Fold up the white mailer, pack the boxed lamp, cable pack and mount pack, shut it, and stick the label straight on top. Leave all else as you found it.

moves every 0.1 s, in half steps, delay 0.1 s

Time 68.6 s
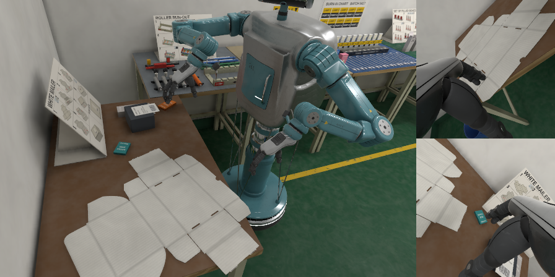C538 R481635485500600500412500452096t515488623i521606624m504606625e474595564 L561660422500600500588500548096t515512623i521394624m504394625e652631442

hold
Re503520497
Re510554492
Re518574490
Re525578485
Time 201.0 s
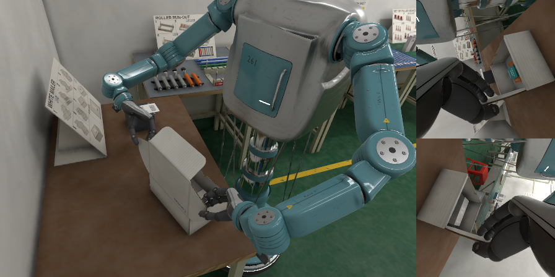C538 R453644425508558419599500510013t515532624i521560625m504562625e468605514 L509644361421558519476500403014t516468624i521440625m504439625e597588357

R502500501500502500500i500501501m500499501 Lt500494498i500504499m500502499
R509500505500512500500t500501500i500501500m500499500 L505500507500490500500t501492498i500505498m500503499
R516502509500524500500t501507498i499496499m500498499 L511500515500476500500
R524502513500532500500t500499500i500501500m500499500 L516500522500468500500
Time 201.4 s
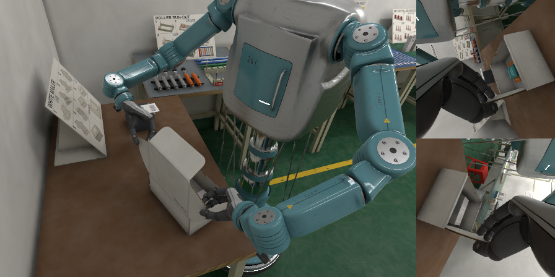C538 R454644425506558418600500507012t515534624i521560625m504561626e468606516 L509645361420558518479500402008t516464623i521444624m504439625e599588356

R526500512500536500500m500501500e526514573 L516500524500464500500i500501500m500504499
R526500510498536499500t500502500i500501500m500499500 L512500526500462500500t500494498
R529502507498536499500t501508498i500496499m500498499 L510502528500462500500i500501500m500505498
R531502504499538502500t501512497i500494498m500497499 L509502529500462503500
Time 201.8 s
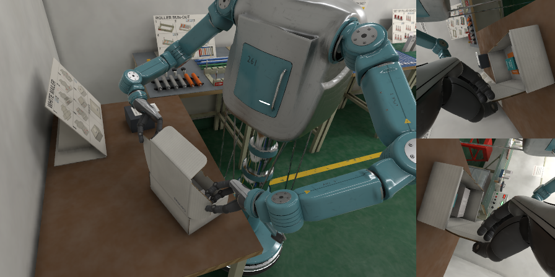C538 R458645428485558420598500482013t515532624i521560625m504561625e474609530 L512645365419558497504500400007t515464623i521446623m504439625e613587356

R534500501499538502500t501510497i500496499m500497499 L506502532502462501500
R535500499500538500500m500496499 L504500535500462500500
R537500495498536499500 L498498538500462500500m501503499
R533500492498532499500i500499500 L494498537502468501500
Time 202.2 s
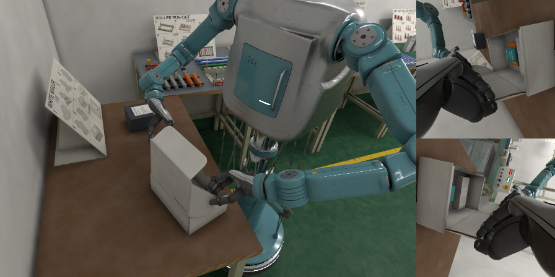C538 R464645429463558427590501456004t516538623i521555624m504560625e480611540 L514645371423558474531500405004t515463623i521447623m504441624e621584357

R530500490498526499500t500505499m500497499 L493496529502474504500e446444471
R526500488500522500500 L494498522500478500500i500501500e452464482
R529502485500524500500t500505499m500498499e559540485 L493502526500476497500e447480491
R531502480500530500500i500498499m500498499e582548471 L485502532498470499500m500501500e436494494
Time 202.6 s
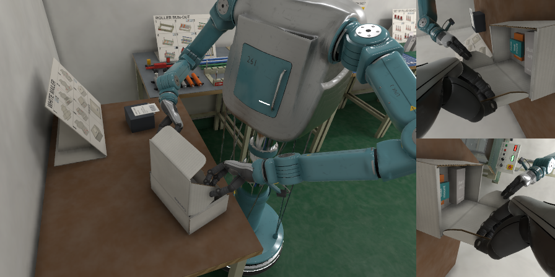C538 R470645427450557435579500439002t516539623i521554624m504557624e488616541 L513644377429557460550501413002t516462622i521447623m505443624e612573351

R531502474500528500500t500506498 L481504534498474499500t500495499e436506500
R527500473502520501500m500499500 L478504531498482499500
R524506484499510504500 L488508526497490503500i499502500m500501500
R523516501495504506500i500497499 L506516524493496508500
